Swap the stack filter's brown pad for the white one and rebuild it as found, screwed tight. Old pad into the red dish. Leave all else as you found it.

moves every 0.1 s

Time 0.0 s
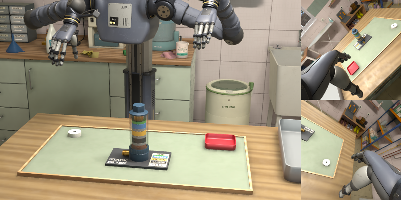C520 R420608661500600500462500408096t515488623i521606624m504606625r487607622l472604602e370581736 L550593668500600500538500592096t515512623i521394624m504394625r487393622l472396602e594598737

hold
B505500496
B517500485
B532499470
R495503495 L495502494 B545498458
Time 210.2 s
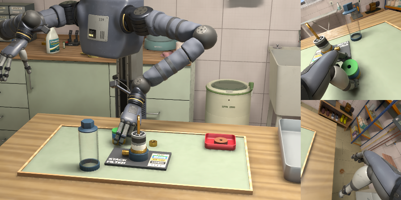C520 R373620645500600500442500419096t515488623i521606624m504606625r487607622l472604602e342592729 L471673617466594493500508600047t515484624i524421626m506423625r490460566l479461560e553587664

Lt500501500i500506500m501500500
Li500506500
L500500500500501500500t500494499i500503499m500503499
Lt501485498i499506499m500508498r500500497l500500498
Lt501477496i499509498m499511497l500500497
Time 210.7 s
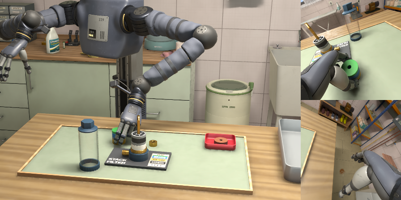C520 R373620645500600500442500419096t515488623i521606624m504606625r487607622l472604602e342592729 L471673617466594493500508600044t515484624i524426626m506425625r490460566l479461559e553587664

Lt501477495i499510498r500500497
Lt501477495i499511498m500511497r500500497l501500497
L500499500m500512497r500500497
L500494500r500500497l501499498
L500487500r500500497l500500498
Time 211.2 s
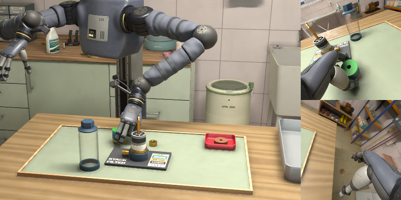C520 R373620645500600500442500419096t515488623i521606624m504606625r487607622l472604602e342592729 L471672617466594493500508600042t515483624i524426626m506425625r490460561l479461555e554587664

L501479498
L504472494500499499500r500499497l500500498
L506463489500497499500
L509456484500496500500
L510452482500496500500r499499499l500499499
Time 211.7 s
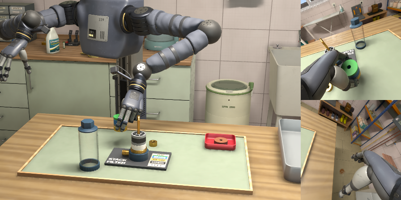C520 R373620645500600500442500419096t515488623i521606624m504606625r487607622l472604602e342592729 L474656612466594492497508600042t515483624i524426626m506425625r491459557l479460552e559582670

L510450481500496499500
L510450481500496499500
L511451479500495500500r500499499l500499499
L513457475500495500500
L516465471500495500500
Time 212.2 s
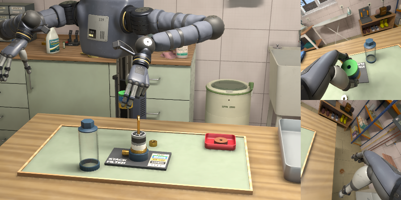C520 R373620645500600500442500419096t515488623i521606624m504606625r487607622l472604602e342592729 L480630601468594489489508599042t515483624i524426626m506425625r490458556l478459551e561579674

L519481466500496499500
L520496463499496499500
L518505466499497500500
L515509473500497500500
L509511484
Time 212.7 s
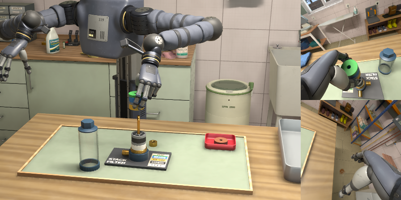C520 R373620645500600500442500418096t515488623i521606624m504606625r487607622l472604602e342592729 L490627583469594487482507598042t515483624i524426626m506425625r490458556l478459551e559580670

L503511494
L501506499
hold
hold
L500501500500500501500
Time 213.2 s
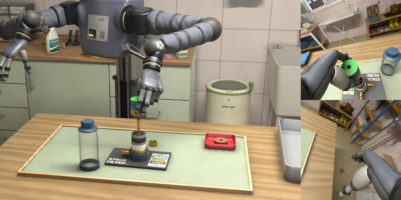C520 R373620645500600500442500419096t515488623i521606624m504606625r487607622l472604602e342592729 L491630581469594487482508598042t515483624i524426626m506425625r490458556l478459551e558580669

L500503499501500502500
L501505499502500502500
L500506500502500501500
L500506500
L500506500
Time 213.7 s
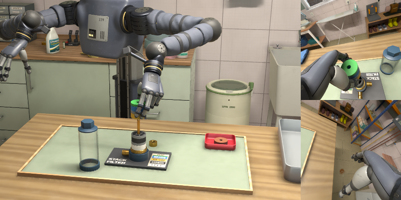C520 R373620645500600500442500419096t515488623i521606624m504606625r487607622l472604602e342592729 L491633581467594489481505598042t515483624i524426626m506425625r490458556l478459551e558580669

hold
hold
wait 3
L499499501
hold
hold
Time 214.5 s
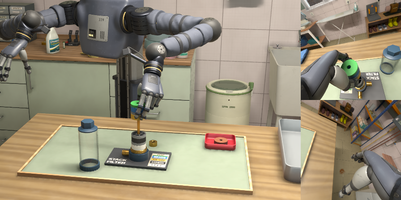C520 R373620645500600500442500419096t515488623i521606624m504606625r487607622l472604602e342592729 L491634581467594489481505598042t515483624i524426626m506425625r490458556l478459551e558581669

hold
L500504501
L500509501
L500513500
L500514500
L500516500
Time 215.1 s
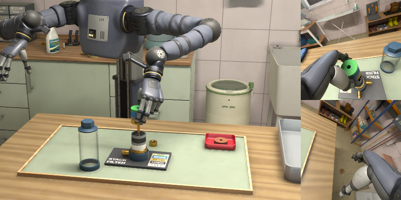C520 R373620645500600500442500419096t515488623i521606624m504606625r487607622l472604602e342592729 L491639581467594489481505598042t515483624i524426626m506425625r490458556l478459551e557581668

L500516501
L500515500
L500515500
L500512500
L500509501
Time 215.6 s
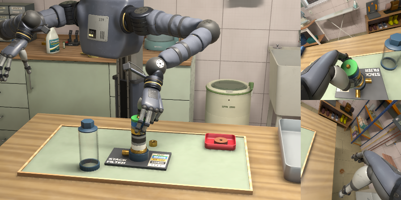C520 R373620645500600500442500419096t515488623i521606624m504606625r487607622l472604602e342592729 L491647581467594489481505598042t515483624i524426626m506425625r490458556l478459551e556582667

hold
hold
hold
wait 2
L500500500t501483497i498509498m500509498r500499500
L500500500500499501500t500494499i499503499m500503499
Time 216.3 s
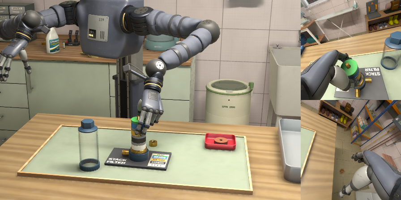C520 R373620645500600500442500419096t515488623i521606624m504606625r487607622l472604602e342592729 L491648581468594489481505598042t515483624i524426626m506425625r490458556l478459551e556582667

Lt500501500i500499500m500499500r500501500
L501500500500500500500t500502500i501498500m500498500r500501500
L505499501t500503500i500497500m500497500
L512497503t500503500i500496500m500496500
L523493505t500508500i500490500m500491500r500500503l500500503
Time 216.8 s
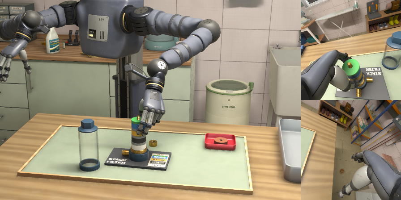C520 R373620645500600500442500419096t515488623i521606624m504606625r487607622l472604602e342592729 L493648581467594489481505598050t515487624i524423625m506422625r490458556l478459551e557582668

L532491508t500498500i499500500m500500501r500501510l501502509
L537492515502495498500t500491500i499506500m500505500r500501509l501502508
L537495521504490496500t500495500i500503500m500503500r500501506
L533498525505486494500t500494500i500502500m500503499
L528502527505484494500t500501500m500501500
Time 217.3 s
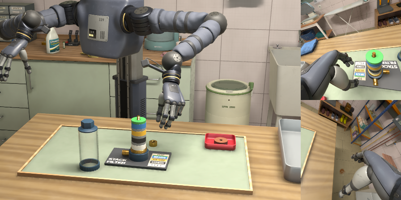C520 R373620645500600500442500418096t515488623i521606624m504606625r487607622l472604602e342592729 L512645590473596489469502595046t515483624i524422626m506422625r490460566l479461559e565576680

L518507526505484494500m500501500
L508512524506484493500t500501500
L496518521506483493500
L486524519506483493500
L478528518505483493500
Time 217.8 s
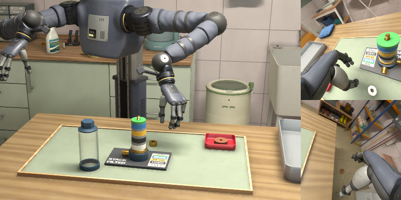C520 R373620645500600500442500419096t515488623i521606624m504606625r487607622l472604602e342592729 L515653603488599493441499581045t515483624i524423626m506423625r490460566l479461559e563577677

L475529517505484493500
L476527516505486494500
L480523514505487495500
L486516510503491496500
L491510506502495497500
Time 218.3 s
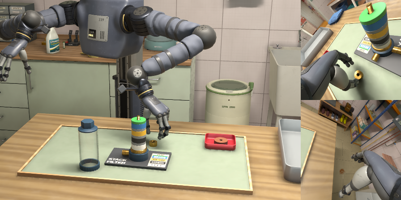C520 R373620645500600500442500419096t515488623i521606624m504606625r487607622l472604602e342592729 L504665611499600499423500564045t515483624i524423626m506423625r490460566l479461559e552587662

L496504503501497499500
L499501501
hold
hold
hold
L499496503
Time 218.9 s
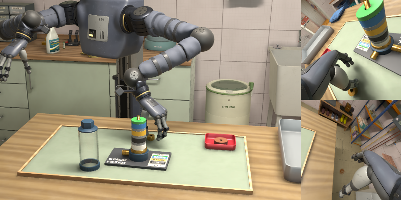C520 R373620645500600500442500419096t515488623i521606624m504606625r487607622l472604602e342592729 L503667611500600500421500562045t515483624i524423626m506423625r490460566l479461559e550588661

L499492506
L498487514
L496487522
L496497525
L496509524
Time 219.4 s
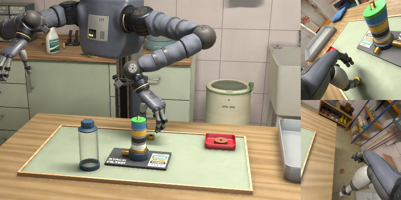C520 R373620645500600500442500419096t515488623i521606624m504606625r487607622l472604602e342592729 L502662620500600499421500562045t515483624i524423626m506423625r490460566l479461559e552587663

L497513517
L498511509
L499506504
hold
hold
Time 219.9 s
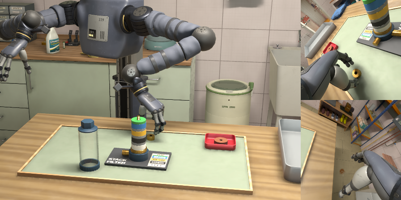C520 R373620645500600500442500419096t515488623i521606624m504606625r487607622l472604602e342592729 L501667625500600499421500562045t515483624i524423626m506423625r490460566l479461559e552588662

hold
L500502500
L500506500
L500512500
L500515499t500497500i500503500m500503500
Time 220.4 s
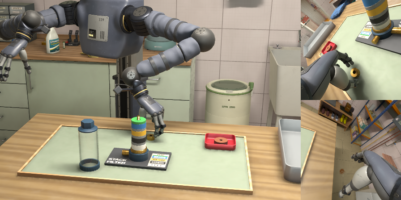C520 R373620645500600500442500419096t515488623i521606624m504606625r487607622l472604602e342592729 L501670625500600500421500562045t515483624i524423626m506423625r490460566l479461559e551589662

L500512499t500495500m500502500
L500508500t500497500i500503500m500503500
Lt500495500i500506500m500505500
L500501501500499500500t500496500m500505500
Lt500496500i500506500m500505500
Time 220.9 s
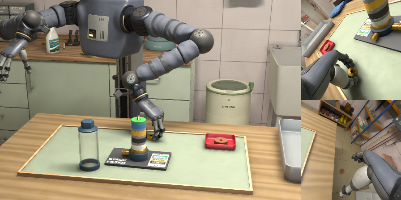C520 R373620645500600500442500419096t515488623i521606624m504606625r487607622l472604602e342592729 L501673625500600500421500561032t515477625i524431626m506430625r490460566l479461559e550590661

Lt500496500i500506500m500505500
L500500500500501500500t500495500i500506500m500505500
Lt500495500i500506500m500505500
Lt500499500i500502500m500501500
Lt500493498i499503499m500502499r500500499l500500499
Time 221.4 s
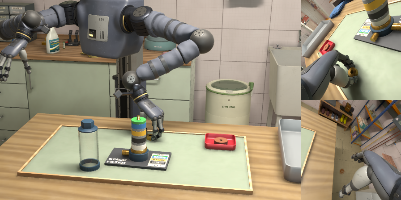C520 R373620645500600500442500419096t515488623i521606624m504606625r487607622l472604602e342592729 L501673625500600500421500562025t515475625i524436626m506434626r490460566l479461559e550590661

L500500500t501487497i499505498m500504498r500500497l500500497
Lt502484495i499507497m500506497
Lt502485496r500500497l501500497
Lt502485496i499509498m500507498r500500497l501499498
L500496500r500500497l501499498
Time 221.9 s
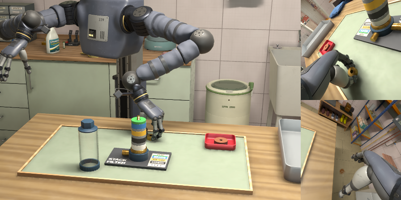C520 R373620645500600500442500419096t515488623i521606624m504606625r487607622l472604602e342592729 L501673625500600500421500562023t515473624i524436626m506434625r490460561l479460555e550590661

L500491500r500500497l500500498
L500485499500499500500
L499479497500496500500m499508497r500499497l500500498
L498474493500492500500e497492496
L497470488500487500500e493494493
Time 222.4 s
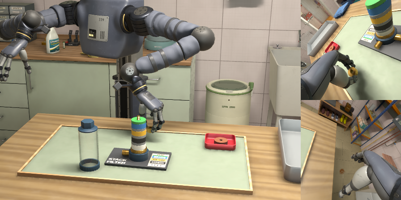C520 R373620645500600500442500419096t515488623i521606624m504606625r487607622l472604602e342592729 L500663622500600499416500555023t515473624i524436626m506435625r491459558l479460553e551588661

L496468485500484500500i498509497m500507497r499499499l500499499
L495467484501482500500
L495466483501482500500
L496465484500482500500r500499499l500499499
L496468485500483500500e486493488
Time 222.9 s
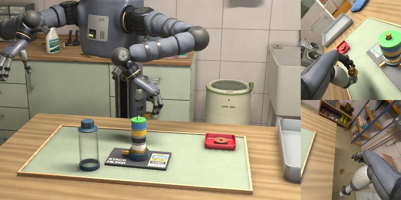C520 R373620645500600500442500419096t515488623i521606624m504606625r487607622l472604602e342592729 L498645614500600500403500525023t515473624i524436626m506435625r490458556l478458551e545587656

L496472487500485500500e486482487
Re500500500 L497475488500487499500e486474489
L497473486500486499500e483469490
L496470484500484500500e480467489
L495472480499482500500e478469490
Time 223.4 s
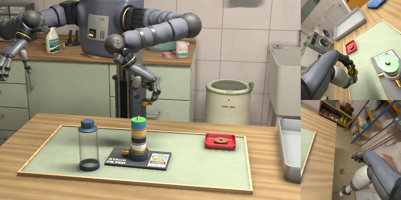C520 R373620645500600500442500419096t515488623i521606624m504606625r487607622l472604602e342591729 L496630606500600500400500496023t515473624i524436626m506435625r490458556l478458551e536573650

L494477477499482500500e474475489
L493485474500482500500e471484488
L493493471500482500500e467493486
L492500468500482500500e462500485
L492504466499483500500e457505484
